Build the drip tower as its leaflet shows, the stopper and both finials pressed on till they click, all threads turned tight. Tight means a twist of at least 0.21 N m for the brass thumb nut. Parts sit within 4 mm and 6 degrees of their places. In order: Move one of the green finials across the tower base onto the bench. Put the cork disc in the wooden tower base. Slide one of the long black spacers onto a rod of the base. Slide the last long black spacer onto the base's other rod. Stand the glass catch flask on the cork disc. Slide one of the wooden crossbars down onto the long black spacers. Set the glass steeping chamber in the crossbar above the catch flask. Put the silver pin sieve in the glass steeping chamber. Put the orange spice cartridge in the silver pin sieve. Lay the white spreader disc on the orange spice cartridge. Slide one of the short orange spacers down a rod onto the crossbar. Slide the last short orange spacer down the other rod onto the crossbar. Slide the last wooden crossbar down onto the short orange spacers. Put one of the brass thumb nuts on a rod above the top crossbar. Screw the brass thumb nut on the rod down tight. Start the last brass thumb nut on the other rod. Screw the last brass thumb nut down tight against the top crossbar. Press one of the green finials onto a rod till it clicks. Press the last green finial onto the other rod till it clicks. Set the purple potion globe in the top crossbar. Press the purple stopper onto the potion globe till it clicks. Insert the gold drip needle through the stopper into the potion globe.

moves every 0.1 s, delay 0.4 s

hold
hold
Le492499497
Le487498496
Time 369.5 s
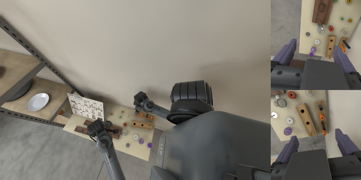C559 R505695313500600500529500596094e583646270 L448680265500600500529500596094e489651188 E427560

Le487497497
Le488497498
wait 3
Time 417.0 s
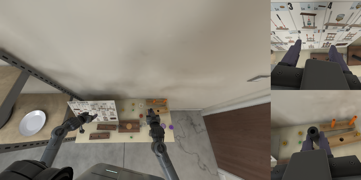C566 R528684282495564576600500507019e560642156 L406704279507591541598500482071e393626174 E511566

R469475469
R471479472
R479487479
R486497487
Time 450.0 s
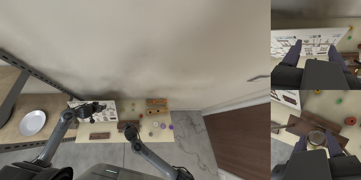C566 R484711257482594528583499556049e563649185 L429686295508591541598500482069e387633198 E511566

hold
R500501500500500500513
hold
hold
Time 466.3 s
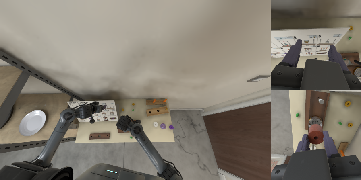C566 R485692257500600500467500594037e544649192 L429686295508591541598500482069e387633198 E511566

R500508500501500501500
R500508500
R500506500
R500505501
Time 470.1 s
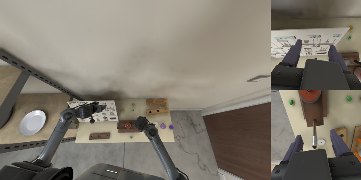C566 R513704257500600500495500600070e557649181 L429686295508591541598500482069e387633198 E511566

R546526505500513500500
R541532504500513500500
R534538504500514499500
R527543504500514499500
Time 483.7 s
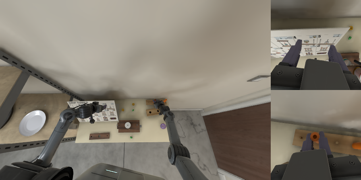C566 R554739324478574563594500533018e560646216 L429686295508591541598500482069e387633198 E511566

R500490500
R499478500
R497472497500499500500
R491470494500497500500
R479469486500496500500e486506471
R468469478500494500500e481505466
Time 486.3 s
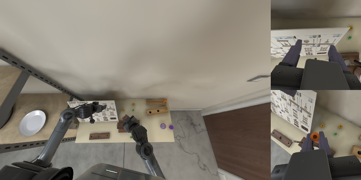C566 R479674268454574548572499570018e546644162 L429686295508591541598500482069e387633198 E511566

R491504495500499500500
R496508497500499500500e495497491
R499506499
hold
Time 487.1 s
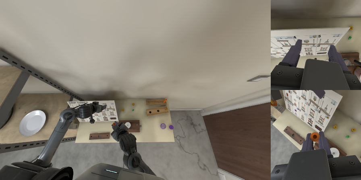C566 R464670257450574544565500576018e549646167 L429686295508591541598500482069e387633198 E511566

R501508500
R500506500
R500506500
R500505500
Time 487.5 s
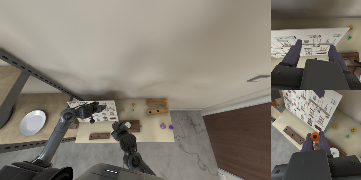C566 R464671257450575544565500576018e549646167 L429686295508591541598500482069e387633198 E511566

hold
R500501500
hold
hold
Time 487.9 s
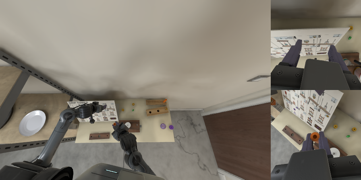C566 R464674257450575544565500576018e549645165 L429686295508591541598500482069e387633198 E511566

R500509499
R500520500
R500532500
R500540500
R500543500
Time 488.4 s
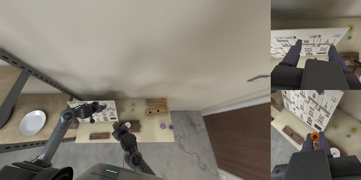C566 R464675257450574544565500576018e549645164 L429686295508591541598500482069e387633198 E511566

R500541500
R500531500e497500501
R500521500
R500513500
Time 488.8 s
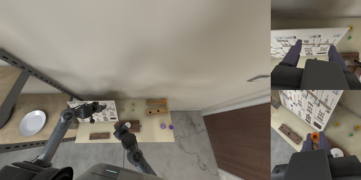C566 R464690257450575544565500576018e548644163 L429686295508591541598500482069e387633198 E511566

R501509501
R500505500
hold
hold
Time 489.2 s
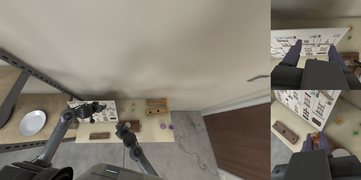C566 R464702257450574544565500576018e548644163 L429686295508591541598500482069e387633198 E511566

R500501500500500500515
hold
hold
hold
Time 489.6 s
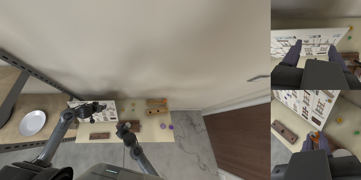C566 R464704257450574544565500576018e548645164 L429686295508591541598500482069e387633198 E511566

hold
hold
R503494497
R509486492
R517480491499501500507
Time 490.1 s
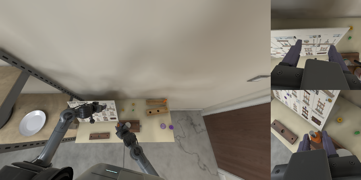C566 R464705257450574544565500576033e548645164 L429686295508591541598500482069e387633198 E511566

R524477495500504500500
R531479506500507500500
R539484518500509500500
R544489527500511500500
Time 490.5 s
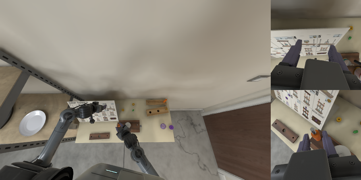C566 R468699254450575544566500575033e551644160 L429686295508591541598500482069e387633198 E511566

R545493530500512500500
R546497530500511500500
R546499530500511500500e503502505
R547502529500512500500e501502505
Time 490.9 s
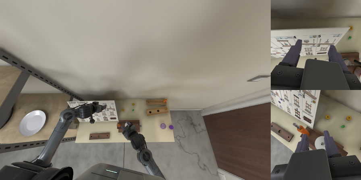C566 R485692261456574550575500566040e556642157 L429686295508591541598500482069e387633198 E511566

R546505527500512500500
R547508526500511500500
R548509526501511500500
R548511524501512500500
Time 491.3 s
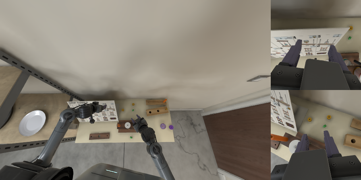C566 R502691272464575556584500554040e558643158 L429686295508591541598500482069e387633198 E511566

R548513522500512499500
R547515522500511499500
R547516521500511500500
R548518520500512500500
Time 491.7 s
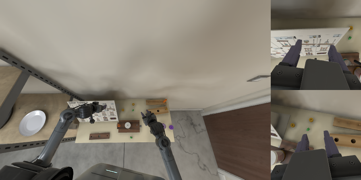C566 R523695284474574562592500538040e560645162 L429686295508591541598500482069e387633198 E511566

R547520520500512500500
R546522520500512500500
R545523519500511500500
R543525519500511500500
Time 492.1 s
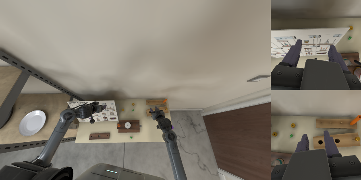C566 R544701294486574565598500521040e562646168 L429686295508591541598500482069e387633198 E511566

R542527519500512499500
R538529521500512499500
R535532522500511500500
R527529521500510500500
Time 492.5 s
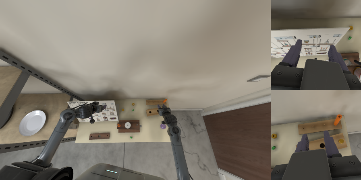C566 R566713304498574567600501502040e565648180 L429686295508591541598500482069e387633198 E511566

R516522517500507500500
R507514511499504500500
R502506504
R500501500500501499500
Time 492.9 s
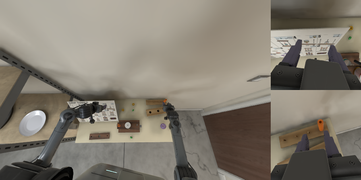C566 R580725312508574567599500487040e565649191 L429686295508591541598500482069e387633198 E511566

hold
R499500500
hold
hold
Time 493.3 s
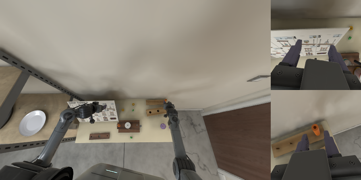C566 R583730316512574566598500482040e565649200 L429686295508591541598500482069e387633198 E511566

R501507506
R502515513500500501500
R503518517
R503518516
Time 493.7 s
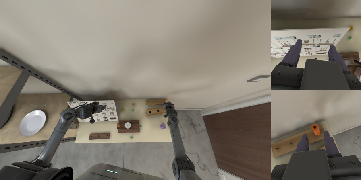C566 R583730316513574566598500481040e565649200 L429686295508591541598500482069e387633198 E511566

R502514512
R502509509
hold
R500501501
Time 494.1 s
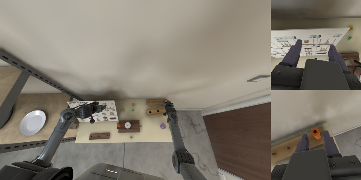C566 R584736322512574566598501481040e565648208 L429686295508591541598500482069e387633198 E511566

hold
R499500500500500500460
hold
hold
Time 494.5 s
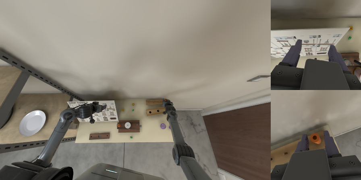C566 R585740325512574566598501481040e566645217 L429686295508591541598500482069e387633198 E511566

hold
hold
hold
hold
hold
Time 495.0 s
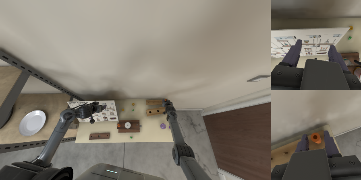C566 R584740325512574566598500481030e566645217 L429686295508591541598500482069e387633198 E511566

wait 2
R500490500
R500479499
R498473497
R494471495500499500500
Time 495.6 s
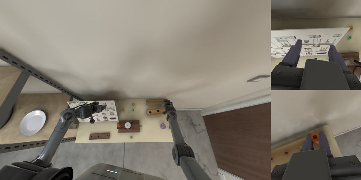C566 R584740325512574566598500481018e566645217 L429686295508591541598500482069e387633198 E511566

R484469487500498500500
R473468478500497500500
R467470473500497500500
R465472472500497500500
